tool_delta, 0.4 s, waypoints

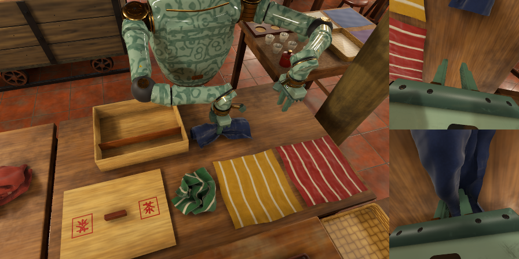R 124 800 608, 0 100 0, 29 0 -96, 20. L 374 669 634, 0 100 0, -28 0 96, 28. Base. Camera 813, 2 80 60, 100 -3 0

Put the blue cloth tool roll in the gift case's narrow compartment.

R499505500499500502490 L500499501500500500500 B500500500
